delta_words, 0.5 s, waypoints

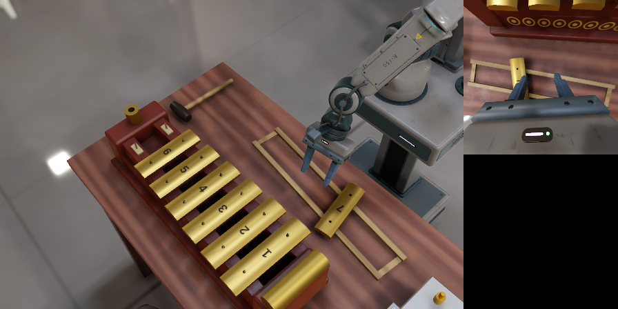R 141 991 653, -27 91 -31, -75 0 66, 55. Camera 1970, -6 81 59, 100 7 0

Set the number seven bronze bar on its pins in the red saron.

R right 77 down 67 near 27 ccw 2
